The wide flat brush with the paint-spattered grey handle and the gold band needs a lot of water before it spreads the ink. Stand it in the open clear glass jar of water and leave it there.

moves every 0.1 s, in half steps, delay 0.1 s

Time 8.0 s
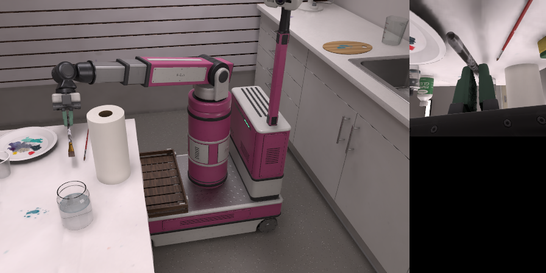C533 R383683549510581442594512533007e398649593

R523404444513492536500
R524410438513492534500
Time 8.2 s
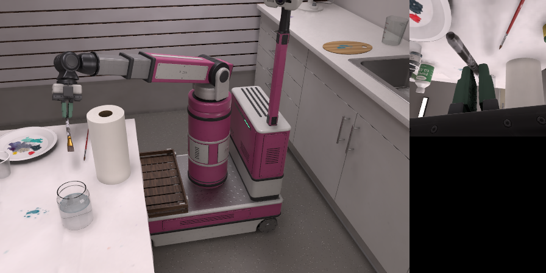C533 R385673544500584446590523536007e403638588

R528418431514492533500
R531422426516492534500
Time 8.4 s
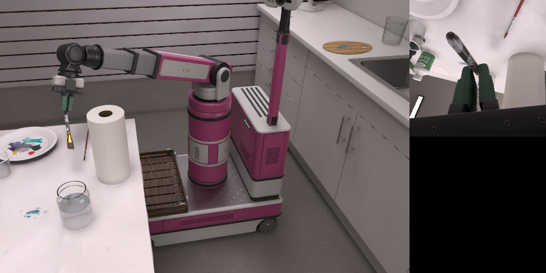C533 R388663538490586450586533540007e409629580

R532428422516492534500
R534434419517490532500
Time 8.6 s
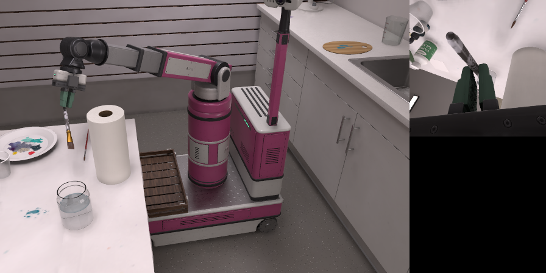C533 R391655530481587455580540545007e415621571

R536438415520490531500
R537442413520492531500
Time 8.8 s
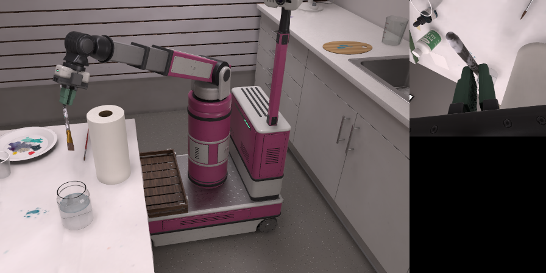C533 R395648521472587460573546550007e422615560

R538448411521492529500
R538452411523492530500
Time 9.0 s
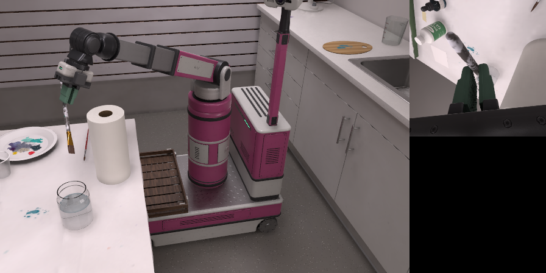C533 R399642512463586465566550556007e429610549

R539454410523492528500
R540458408524492527500
